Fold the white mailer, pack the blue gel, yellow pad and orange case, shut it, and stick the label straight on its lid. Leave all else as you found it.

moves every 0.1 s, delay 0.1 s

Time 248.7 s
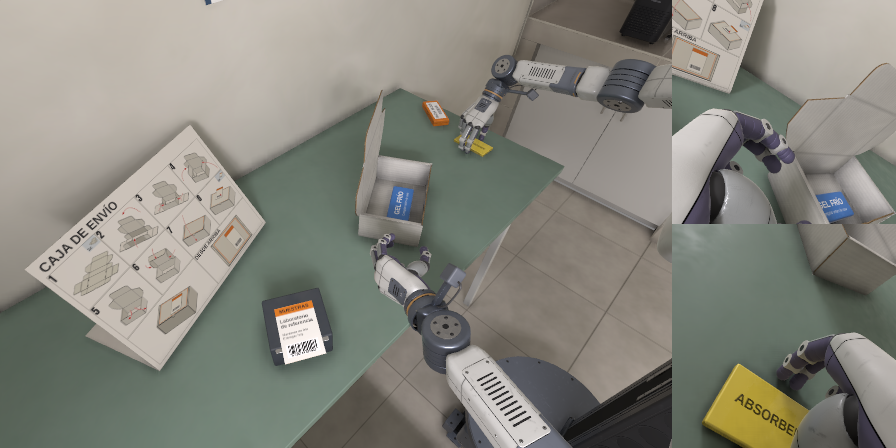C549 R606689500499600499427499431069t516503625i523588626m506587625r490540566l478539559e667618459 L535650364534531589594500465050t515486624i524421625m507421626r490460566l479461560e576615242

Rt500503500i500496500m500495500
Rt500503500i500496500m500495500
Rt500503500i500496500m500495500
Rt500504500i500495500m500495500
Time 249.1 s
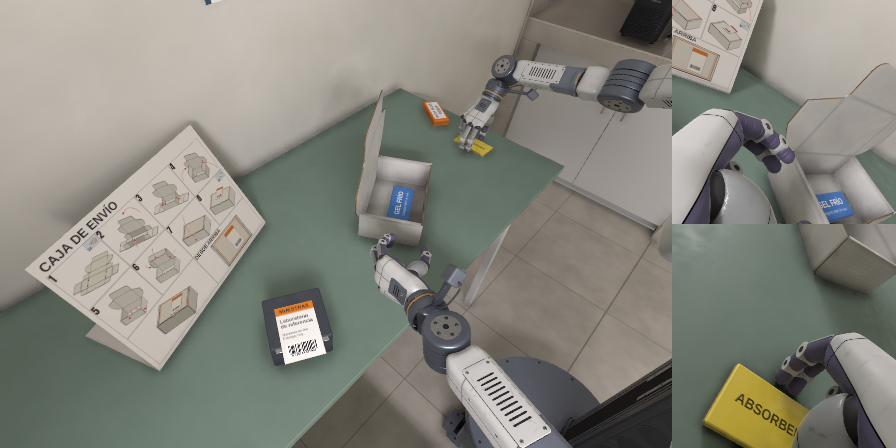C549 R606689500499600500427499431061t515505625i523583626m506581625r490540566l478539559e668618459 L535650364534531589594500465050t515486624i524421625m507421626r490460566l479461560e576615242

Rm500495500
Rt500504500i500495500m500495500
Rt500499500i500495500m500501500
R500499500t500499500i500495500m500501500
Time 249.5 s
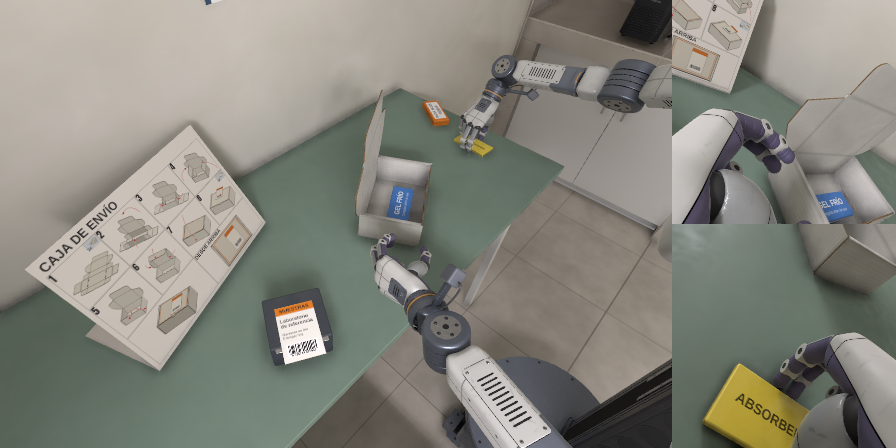C549 R606689500499600499427499431055t515507625i523579626m506576625r490540566l478539559e668618459 L535650364534531589594500465050t515486624i524421625m507421626r490460566l479461560e576615242

R500491500i500494500
R500479501i500497500e517497506
R500464501t500507500i500498499m500497499
R500458500t501514500i500497499m500495499r500500497l501500498
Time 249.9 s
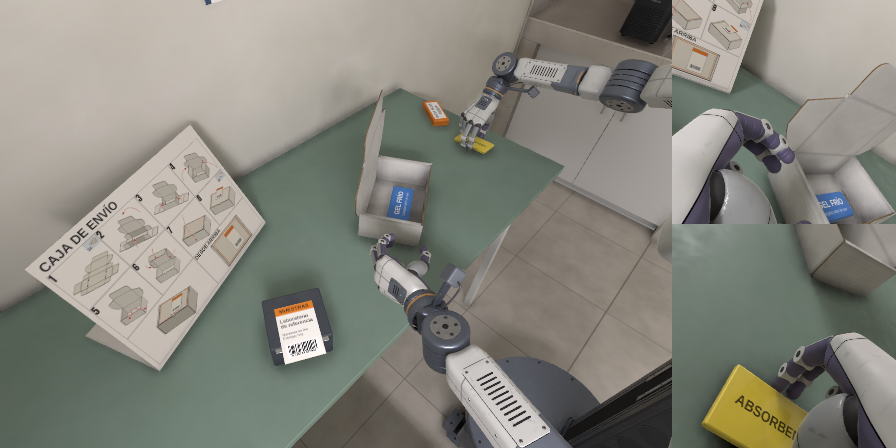C549 R606685500500600499427499431055t515505625i523574626m506577625r490540566l478539559e670618460 L534650365534531589594500465050t515486624i524421625m507421626r490460566l479461560e576615242

R500470499t501517499i499494499m500493499
R500487499t501514499i499493499m500494499r500500497l501501497
R500499500t501515498i499491498m500492498r500500497
Rt501514499r500500497l500500498
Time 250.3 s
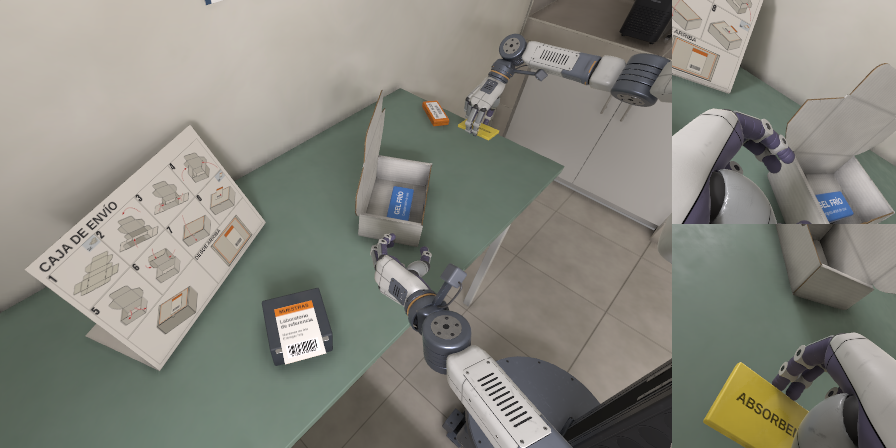C549 R606674500500600500427500431051t515509625i523575625m506576625r490540563l479540557e676616462 L535650364534531589594500465050t515486624i524421625m507421626r490460566l479461560e576615242

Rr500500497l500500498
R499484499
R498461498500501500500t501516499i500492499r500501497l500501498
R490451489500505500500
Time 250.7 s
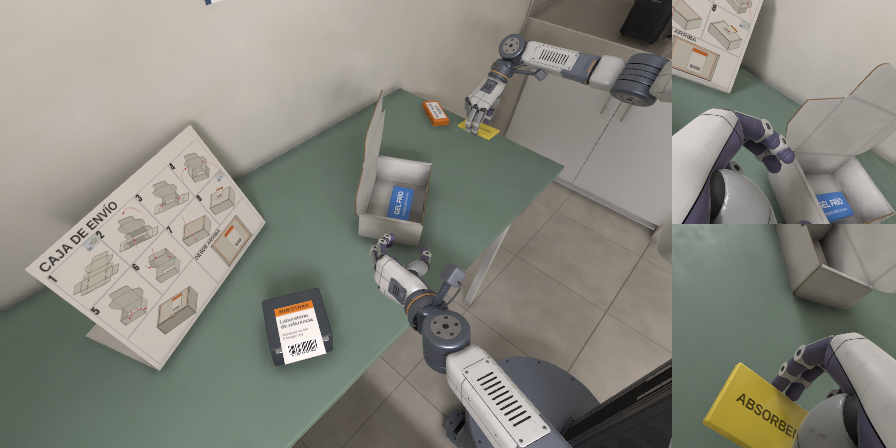C549 R606673500500600499427499431051t515508624i523574625m506574625r490540560l479540554e677616462 L535650365534531589594500465050t515486624i524421625m507421626r490460566l479461560e576615242

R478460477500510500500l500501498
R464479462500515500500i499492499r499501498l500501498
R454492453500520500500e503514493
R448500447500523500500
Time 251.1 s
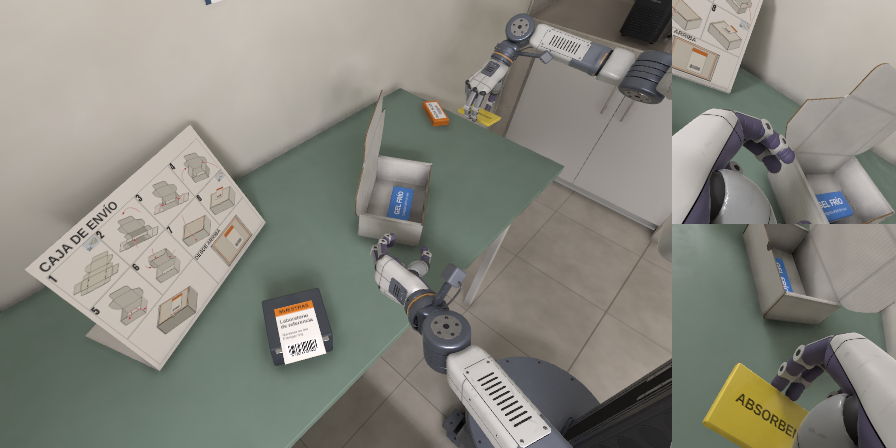C549 R601658494500600500422500438051t515508624i524574625m507574625r490541557l478541552e681616463 L535650364534531589594500465050t515486624i524421625m507421626r490460566l479461560e576615242

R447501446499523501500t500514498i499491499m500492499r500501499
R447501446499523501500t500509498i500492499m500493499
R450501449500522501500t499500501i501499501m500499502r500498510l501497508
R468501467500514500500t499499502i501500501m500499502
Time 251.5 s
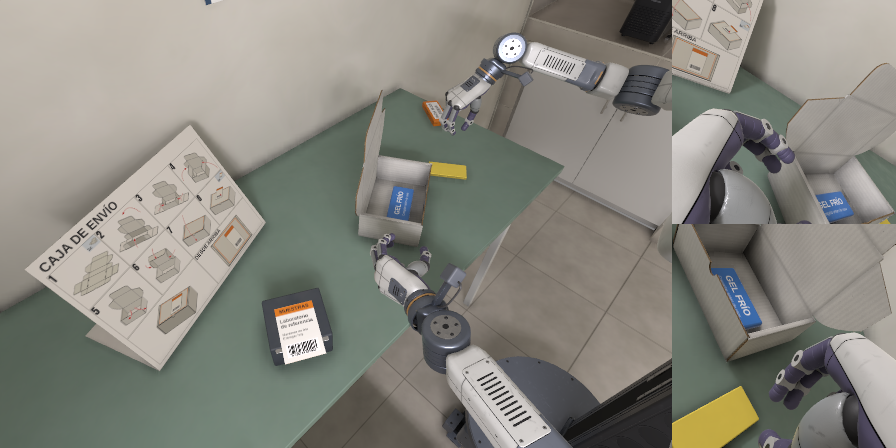C549 R579657471500600500406500467021t516527623i523562624m506564623r490542556l478542551e678622459 L535650365534531589594500465050t515486624i524421625m507421626r490460566l479461560e576615242

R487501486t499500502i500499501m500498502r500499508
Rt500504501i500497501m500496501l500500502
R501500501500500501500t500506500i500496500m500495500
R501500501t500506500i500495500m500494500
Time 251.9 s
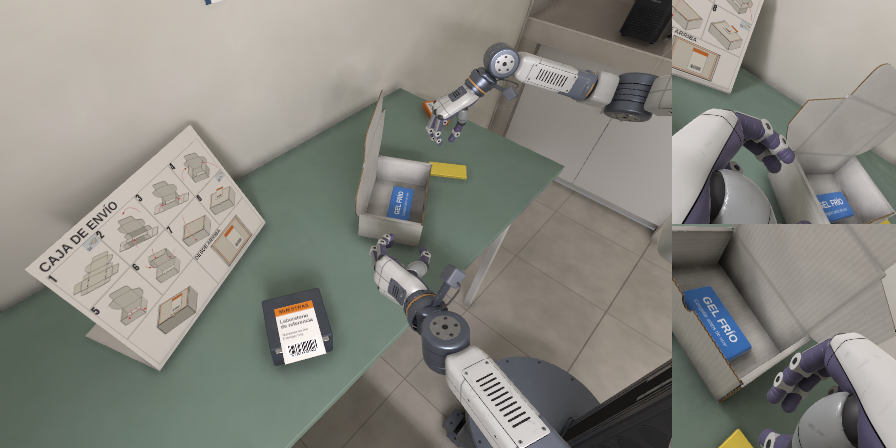C549 R571658463500600500402500478019t515527625i524561625m506562626r490540566l479539559e673624457 L534650364534531589594500465050t515486624i524421625m507421626r490460566l479461560e576615242

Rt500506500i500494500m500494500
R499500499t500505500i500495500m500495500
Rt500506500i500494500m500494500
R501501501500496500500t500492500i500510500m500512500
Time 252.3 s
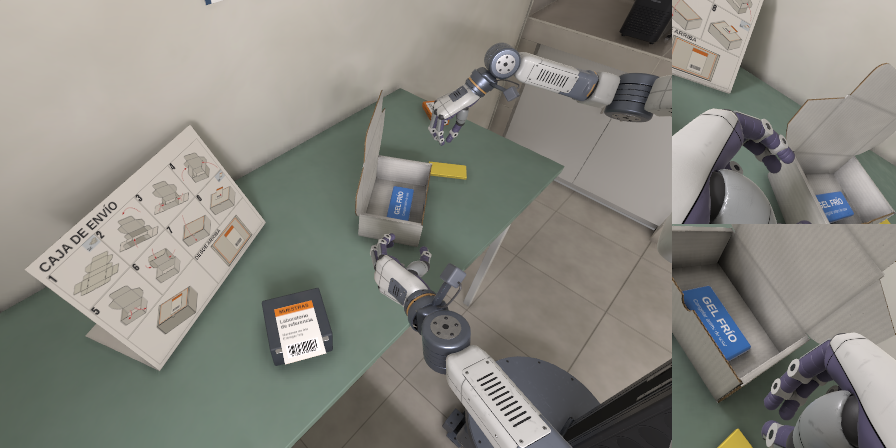C549 R571658463499600500402499478005t515535625i524555626m506555626r490540566l478539560e673624457 L535650364534531589594500465050t515486624i524421625m507421626r490460566l479461560e576615242

R505503504500485500500t500479500i501527501m500525500
R508504505500476500500t500468500i500530500m500531500
R508505506500471500500t500469499i499532499m500528500
R508506506500469500500m500521499
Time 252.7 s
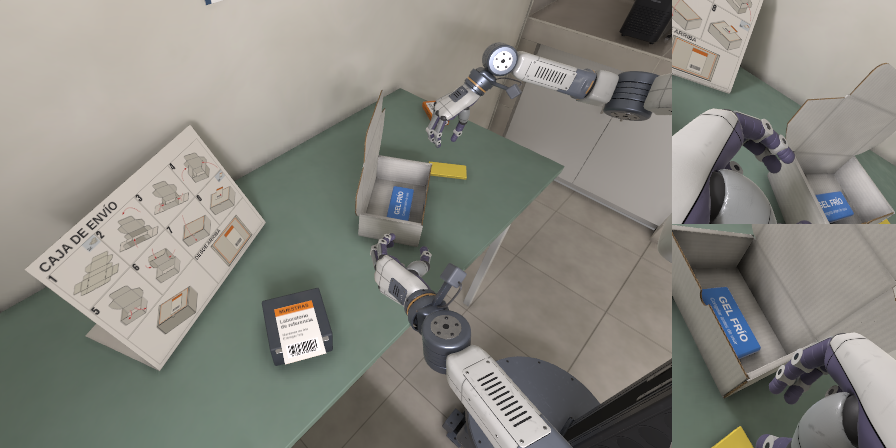C549 R572659464499600500407499463045t515517625i525577627m506577626r490540566l478539560e672623457 L535650364534531589594500465050t515486624i524421625m507421626r490460566l479461560e576615242

R508506506500469500500
R509506506500468500500
R510508507500465499500
R510509507500465499500
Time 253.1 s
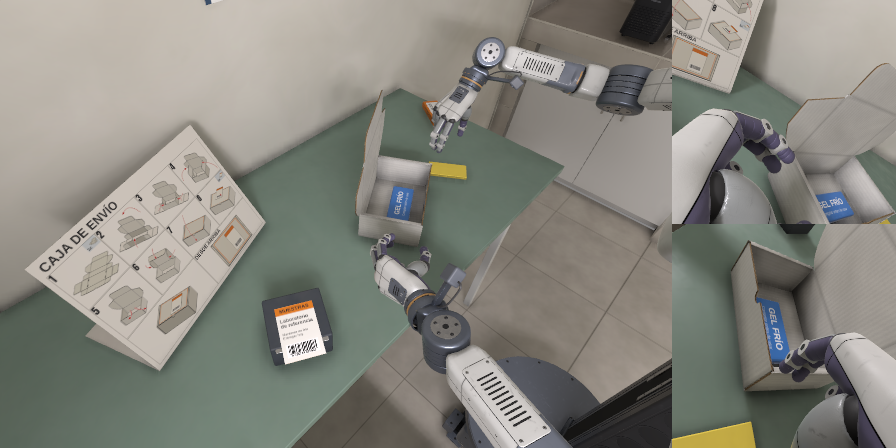C549 R576661466499600500430499429085t515497624i523597626m507597625r490540566l478539560e666619457 L535650365534531589594500465050t515486624i524421625m507421626r490460566l479461560e576615242

R509510506500467500500
R508511505500473500500
R507512504500478500500
R505513503500484500500
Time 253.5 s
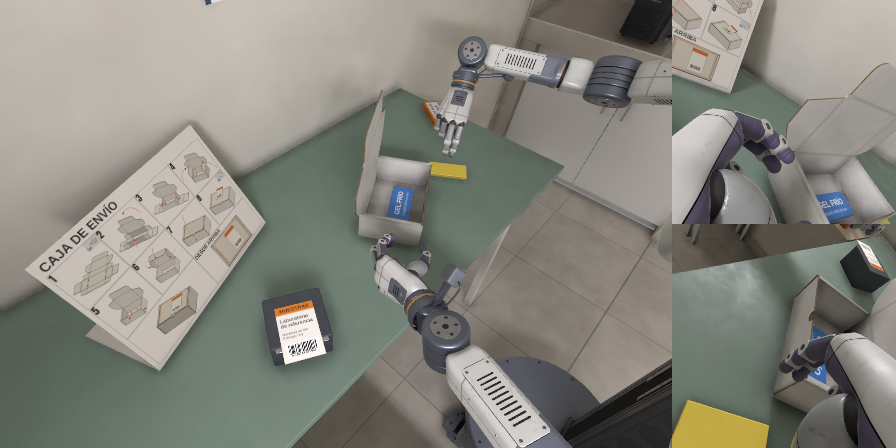C549 R579665468499600499467499406086t515496624i523597626m507598625r490540566l478539560e654613455 L535650365534531589594500465050t515486624i524421625m507421626r490460566l479461560e576615242

R503515503501489500500
R502518502501494499500
R500523501
R500523500500499500500
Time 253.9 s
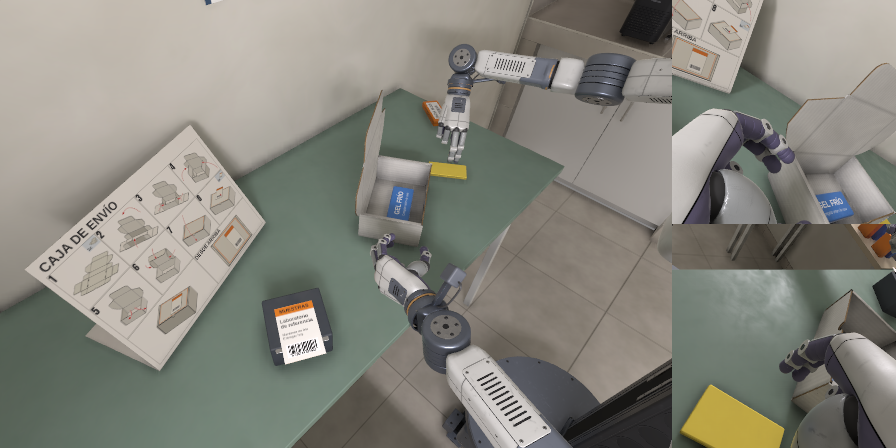C549 R581670469500600499483499401086t515496624i523597626m507598625r490540566l478539560e648611452 L535650364534531589594500465050t515486624i524421625m507421626r490460566l479461560e576615242

R500516499
hold
hold
hold
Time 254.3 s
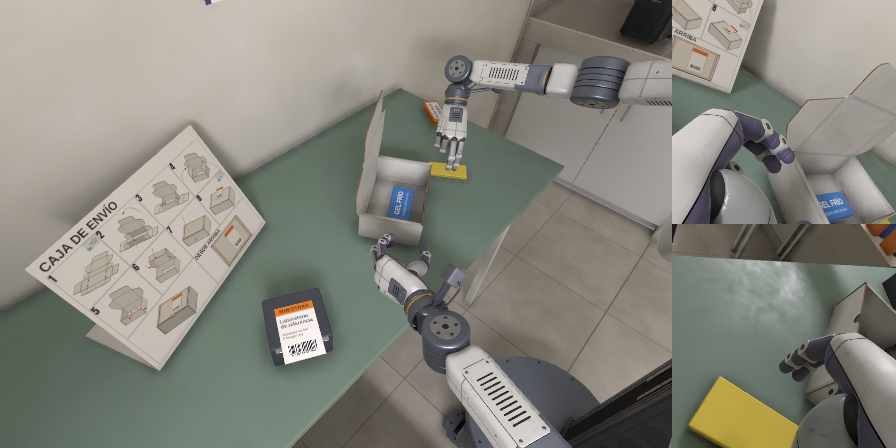C549 R581677469500600499484499401086t515496624i523597626m507598625r490540566l478539560e644611450 L535650364534531589594500465050t515486624i524421625m507421626r490460566l479461560e576615242

hold
hold
R501500501 L500500502 B500500501
R504500503500501500500 L501500504500501500500 B500500504
R507500505500502500500 L502500507500502500500 B500500507
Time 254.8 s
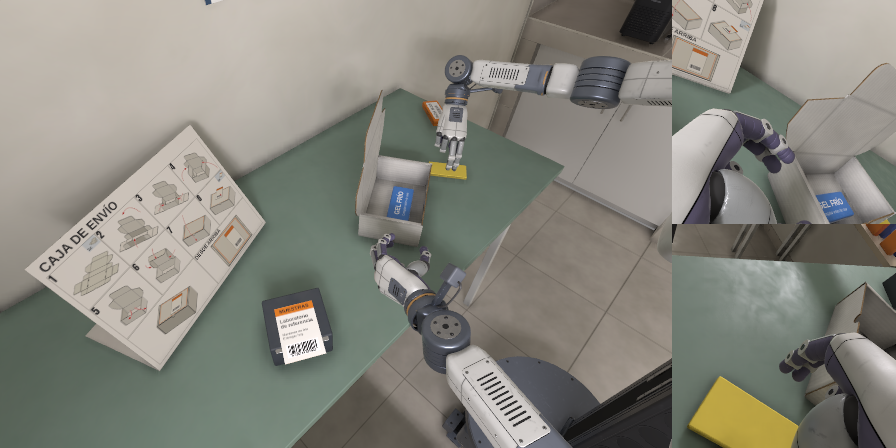C549 R581677469500600499484499401086t515496624i523597626m507598625r490540566l478539560e645611450 L535650365534531589594500465050t515486624i524421625m507421626r490460566l479461560e576615242

R510500506500502500500 L502500509500502500500 B500500510
R513500507500503500500 L502500512500503500500 B500500513
R516500509500503500500 L503500515500503500500 B500500516
R518500511500504500500 L504500518500504500500 B500500518
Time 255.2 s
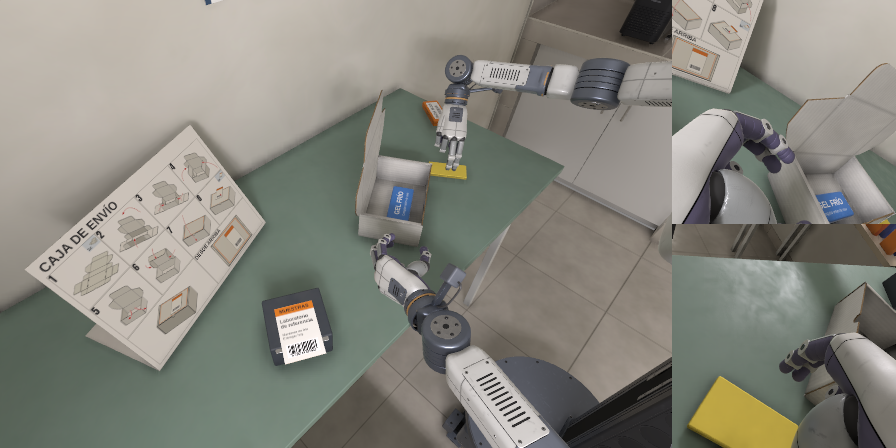C549 R581677469500600499484499401086t515496624i523597626m507598625r490540566l478539560e646613452 L535650365534531589594500465050t515486624i524421625m507421626r490460566l479461560e575615242

R520500512500504500500 L505500519500504500500 B500500520
R522501512500505500500 L505500520500505500500 B500500522
R523500513500505500500e528504512 L505500521500505500500 B500500523
R524500513500505500500 L505500522500505500500 B500500524
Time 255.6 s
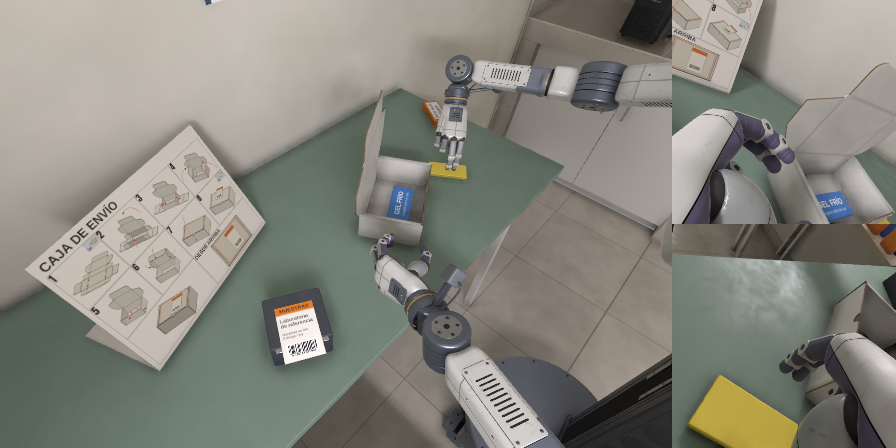C549 R581677470500600499484499401086t515496624i523597626m507598625r490540566l478539560e649616455 L535650364534531589593500464050t515486624i524421625m507421626r490460566l479461560e574616241

R524500514500505500500 L505500523500505500500 B500500524
R524500513499505500500 L505500523500505500500 B500500524
R523500513499505500500 L505500522500505500500 B500500523
R522500512500505500500 L505500521500504500500 B500500523
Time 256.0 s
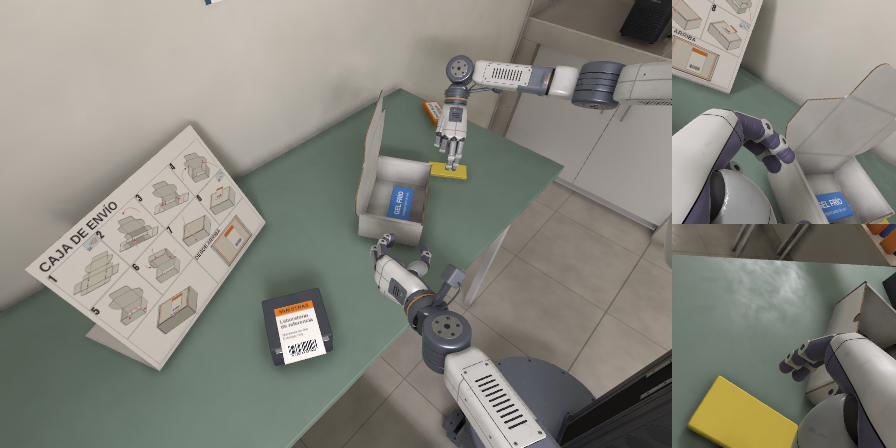C549 R580677469500600499484499401086t515496624i523597626m507598625r490540566l478539560e651618459 L535650364534531589593500464050t515486624i524421625m507421626r490460566l479461560e572616240

R521500512500504500500 L504500519500504500500 B500500521
R518500511500504500500 L504500517500504500500 B500500519
R516500509500503500500 L503500515499504500500 B500500516
R513500508500503500500 L503500513 B500500514
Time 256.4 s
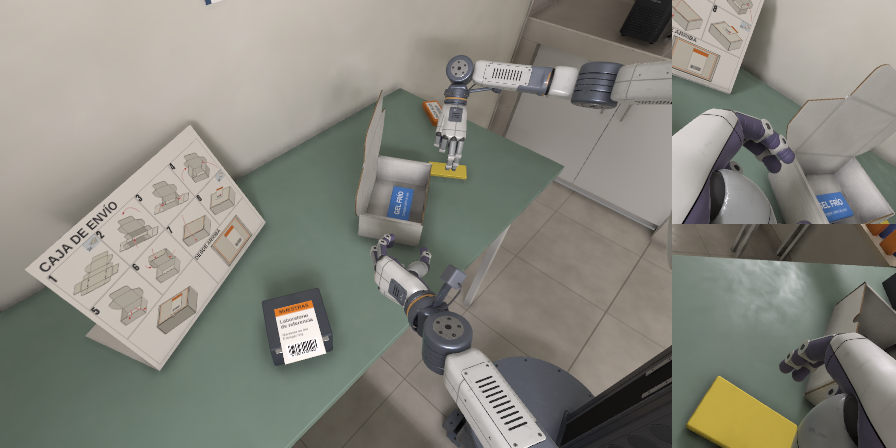C549 R580677469500600499484499401086t515496624i523597626m507598625r490540566l478539560e652619461 L535650364534530589594500465050t515486624i524421625m507421626r490460566l479461560e572616239

R511500506500502500500 L502499510500502500500 B500500511
R508500505500502500500 L502500507 B500500508
R505500503 L501500504 B500500504
L500500502
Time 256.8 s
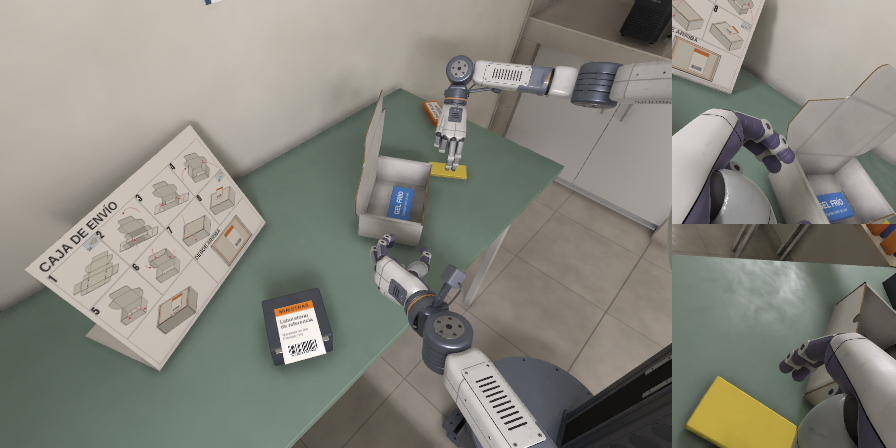C549 R580677469500600499484499401086t515496624i523597626m507598625r490540566l478539560e653620463 L535650364533531589594500465050t515486624i524421625m507421626r490460566l479461560e571616239

L500500501
hold
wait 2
R500499500
Re501503501 L500499500e497499499
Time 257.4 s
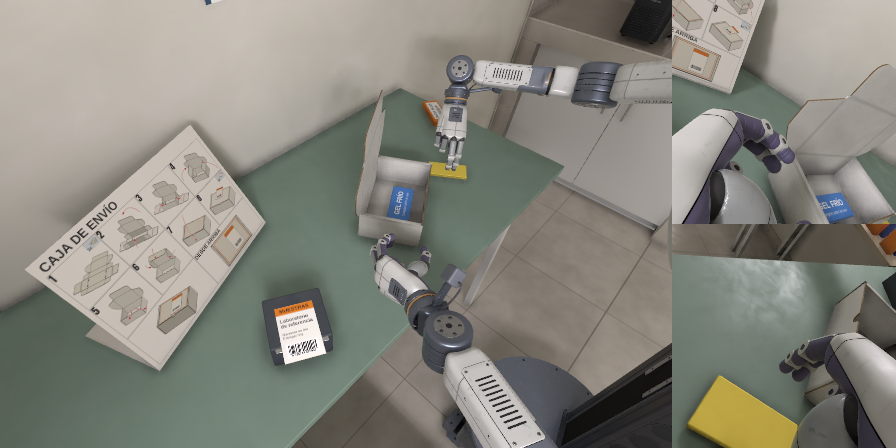C549 R580677469500600499484499401086t515496624i523597626m507598625r490540566l478539560e653620463 L535650364533531589594500465050t515486624i524421625m507421626r490460566l479461560e571616239

Re502506502 Le495499498
Re503510503 Le493500497
Re503511504 Le492500497
R500499500e503514505 Le491500497
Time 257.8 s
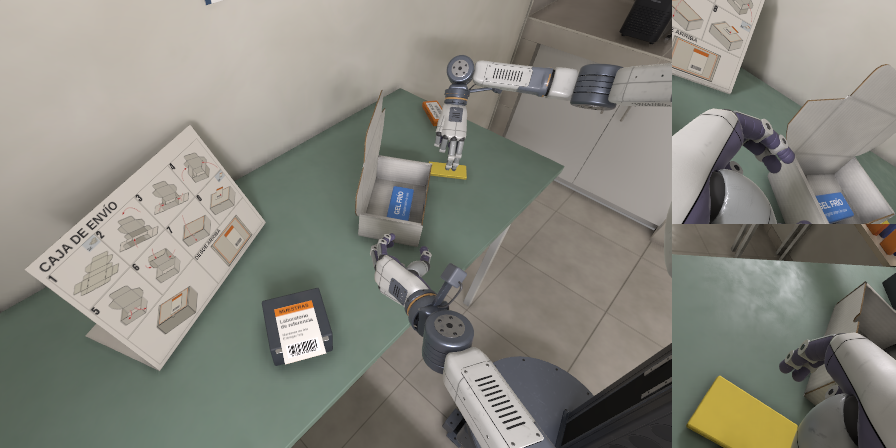C549 R580677469500600499484499401086t515496624i523597626m507598625r490540566l478539560e654622463 L535650364533531589594500465050t515486624i524421625m507421626r490460566l479461560e570616239

Re503515505 Le490499497
Re502516504 Le490499497
Re502515504 Le491500497
Re501515504 Le493501498
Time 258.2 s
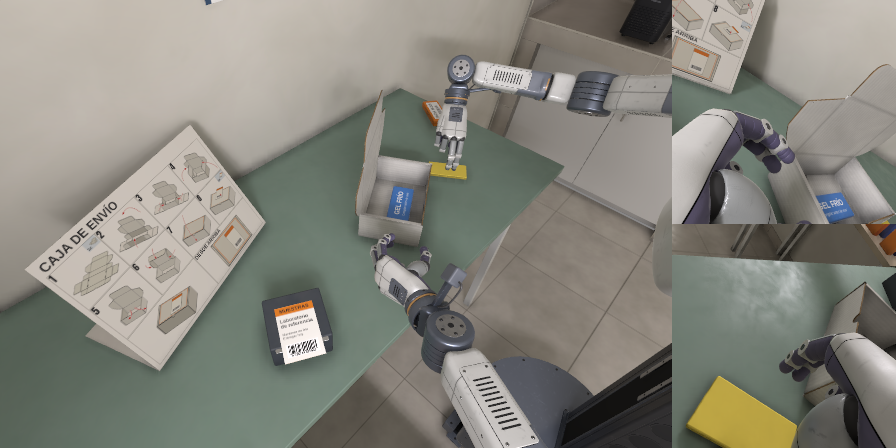C549 R580676469500600499484499401086t515496624i523597626m507598625r490540566l478539560e655627465 L535650364533531589594500465050t515486624i524421625m507421626r490460566l479461560e566616237

R500500500e501514504 Le494501498
Re500513503 Le495501498
Re500511503 L500500500e496502499
R500501500e500509502 Le497502499
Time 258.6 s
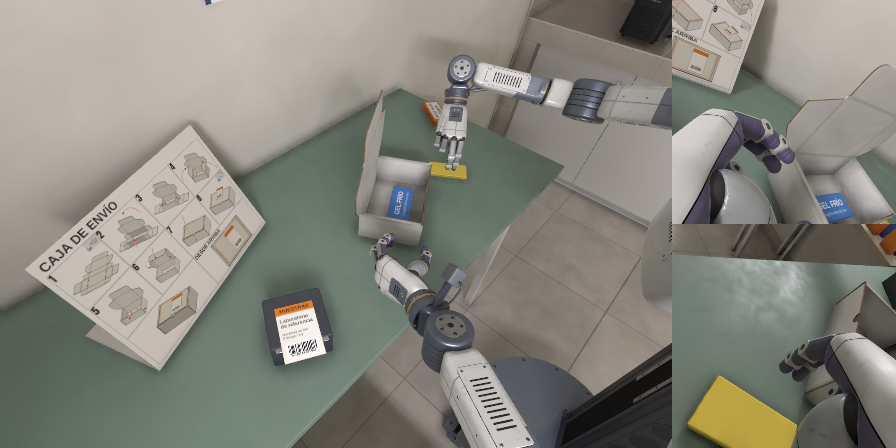C549 R580676469500600499484499401086t515496624i523597626m507598625r490540566l478539560e655633467 L535650364533531589594500465050t515486624i524421625m507421626r490460566l479461560e563616237

Re500506502 L500501500
hold
hold
hold
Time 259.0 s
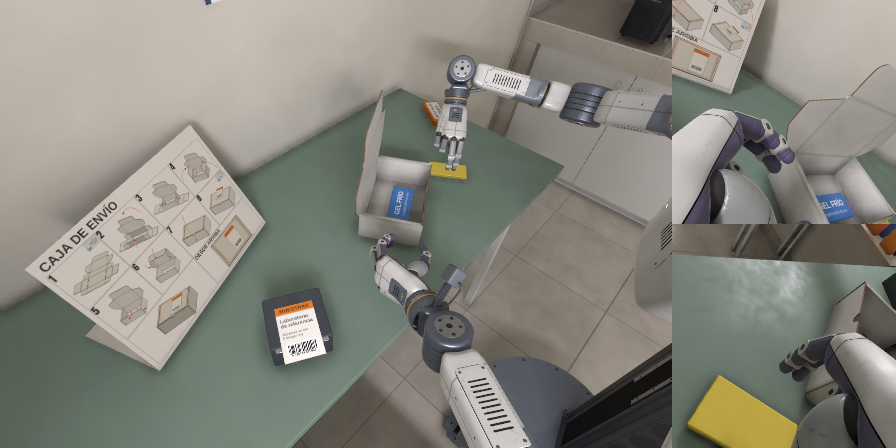C549 R580677470500600499484499401086t515496624i523597626m507598625r490540566l478539560e656635467 L534650364533531589594500465050t515486624i524421625m507421626r490460566l479461560e563617236

hold
R500516499t500504500i500498500m500497500
R501531498t500507500i500496500m500495500
R501536498t500507500i500496500m500495500
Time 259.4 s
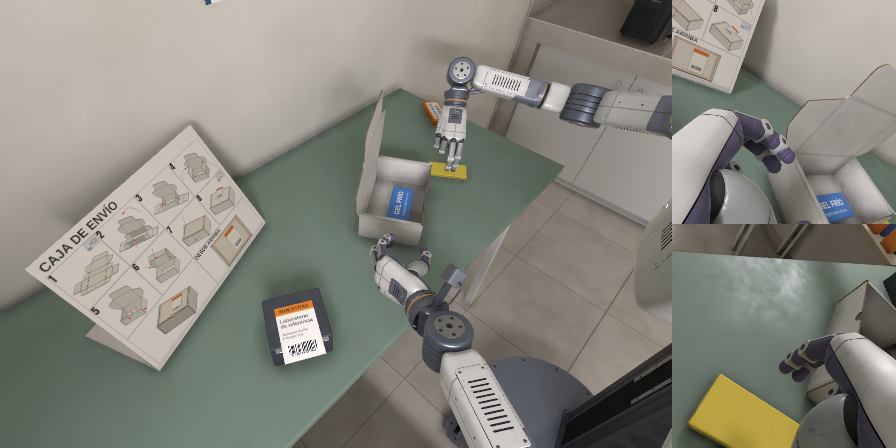C549 R580678469500600499484499401084t515497624i523596626m507597625r490540566l478539560e655636467 L535650364533531589594500465050t515486624i524421625m507421626r490460566l479461560e563617236

R501527500t500506500i500496500m500495500
R500515500t499506500i500496500m500495500
Rt499506500i500496500m500495500
Rt500506500i500496500m500495500
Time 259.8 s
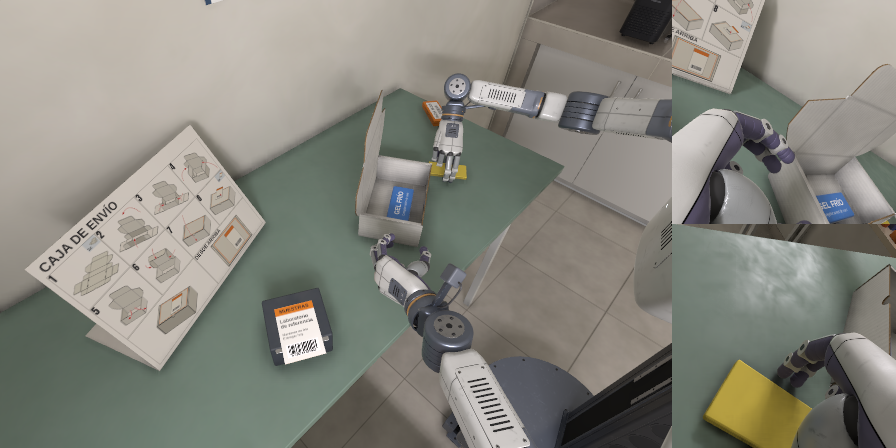C549 R581689469500600499484499401069t515506624i523590626m507590625r490540566l478539560e655640465 L535650364533531589594500465050t515486624i524421625m507421626r490460566l479461560e563617236

Rt500505500i500496500m500495500
Rt500505500i500496500m500495500
Rt500505500i500496500m500495500
Rt500505500i500495500m500495500
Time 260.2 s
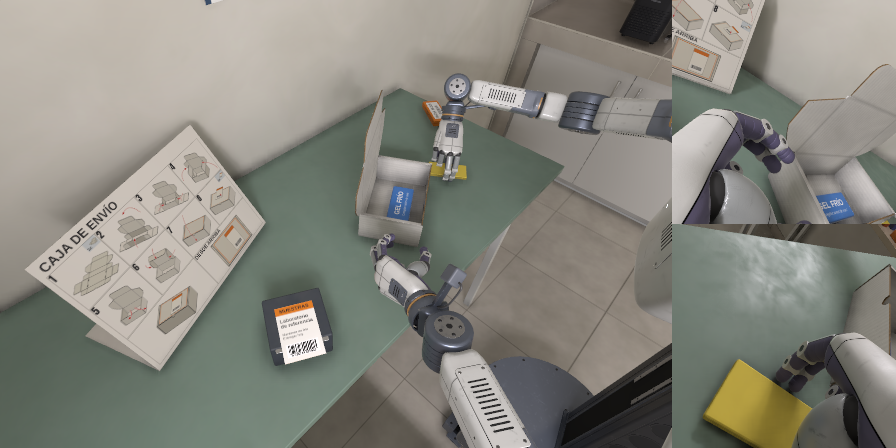C549 R581689469500600499484499401059t515510624i523585625m506584625r490540566l478539560e655640465 L535650364533531589594500465050t515486624i524421625m507421626r490460566l479461560e563617236

Rt500505500m500495500
Ri500495500m500495500
Rt500499500i500495500m500501500
Ri500495500
R500500500t500503500i500499500m500499500
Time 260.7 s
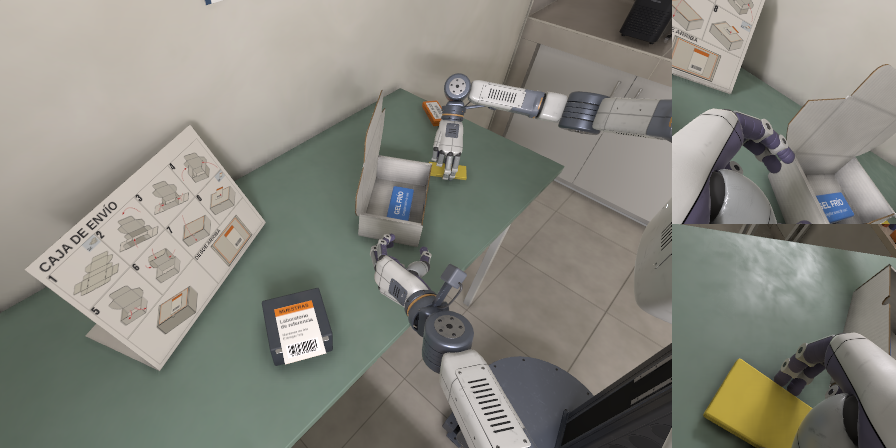C549 R581689469500600499484499401054t515512624i523581626m506580625r490540566l478539560e655640465 L535650364533531589594500465050t515486624i524421625m507421626r490460566l479461560e563617236

R500492500t501510500i500497500m500495500r500500498l500500499
R500481501t501516499i500495499m500493499r500500497l501500497
R500465501t501515498i500493499m500493498r500500497
R500457500t501515498i499492499m500491498r500500497l501501497
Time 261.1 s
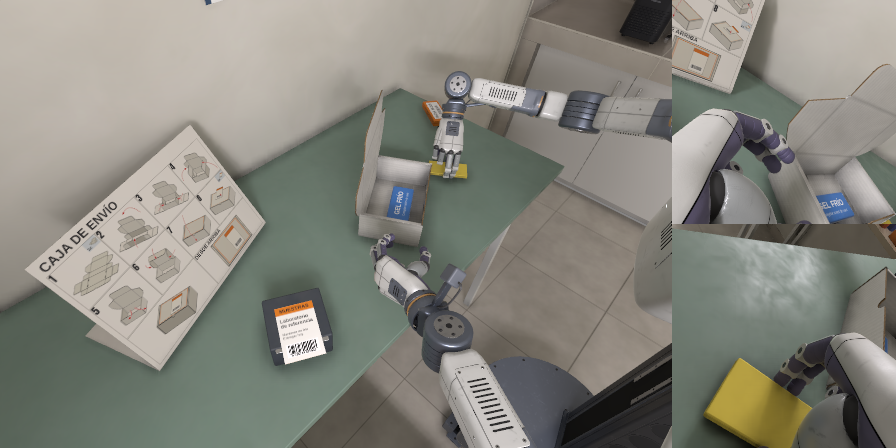C549 R581686469500600499484499401052t515513624i524580626m507580625r490540564l479539558e656639466 L534650364533531589594500465050t515486624i524421625m507421626r490460566l479461560e563617236

R500467499r500500497
Rr500500497l501501498 L500500500
Rr500500497l500500498
hold
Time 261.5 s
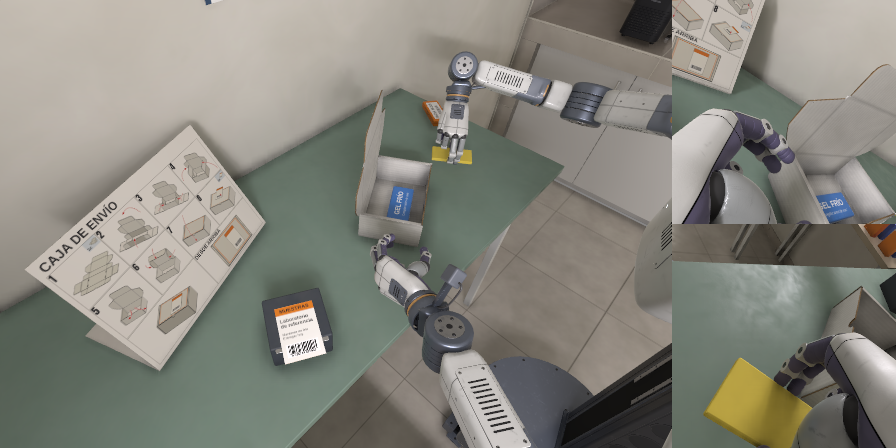C549 R581674469500600500484499401051t515514624i523580625m507580625r490540561l479540555e656635467 L535650364533531589594500465050t515486624i524421625m507421626r490460566l479461560e563617236

R500500500r500501497l500500498
R500488499
R499467499500501500500
R496455496500505500500t500515498r500501499l500501499
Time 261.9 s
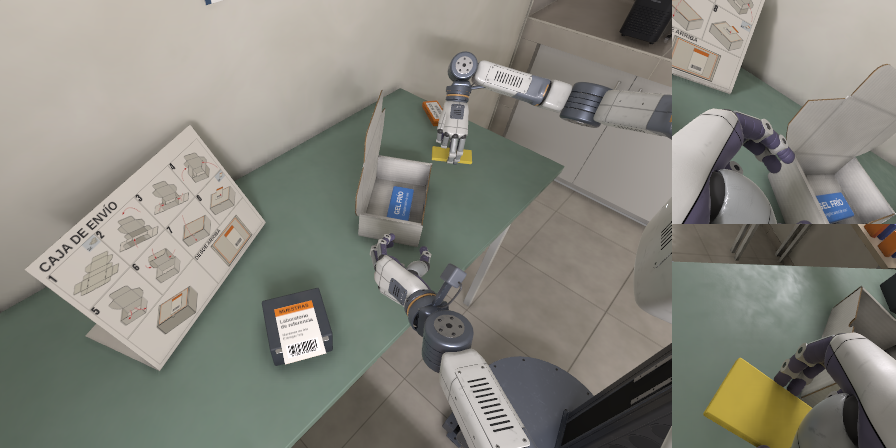C549 R581673469500600499484499401051t515514624i523580625m507580625r490541557l479540553e656635468 L535650364533531589594500465050t515486624i524421625m507421626r490460566l479461560e563617236

R490461491500511500500
R483475484500520500500
R475487478500529500500r499501499l500501499e506502501
R472495474500534500500
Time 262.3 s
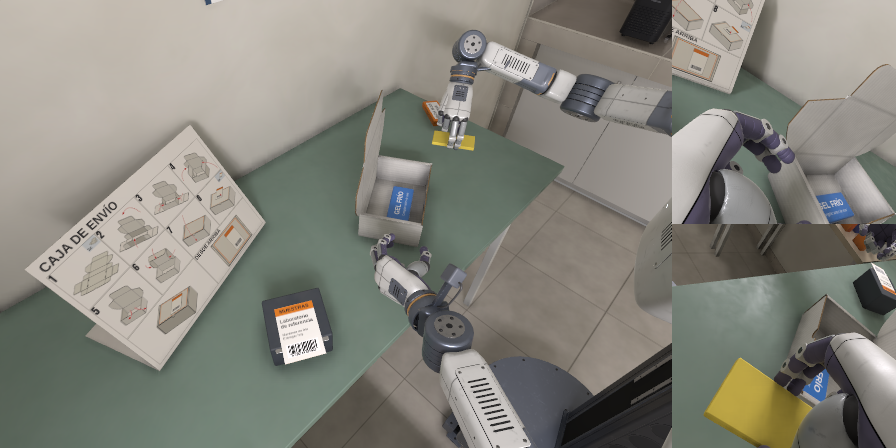C549 R577659466500600500471500404051t515514624i523580625m507580625r490542557l478541552e655632469 L535650364533531589594500465050t515486624i524421625m507421626r490460566l479461560e563617236

R471499473499535501500
R472501474500534501500
R471501474500534501500
R471501473500534500500
